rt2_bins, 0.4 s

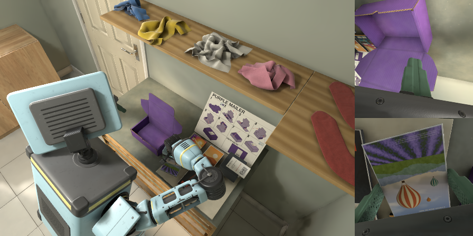R 431 -131 913, 0 -1 -100, -27 96 -1, 99. L 439 275 1049, 42 -45 -79, 49 85 -22, 0. Base. Camera 27 -499 2015, 47 40 -79, 65 -76 1

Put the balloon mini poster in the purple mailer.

0 138 152 152 130 129 202 43 128 128 128 128 128 128 255 128 128 128
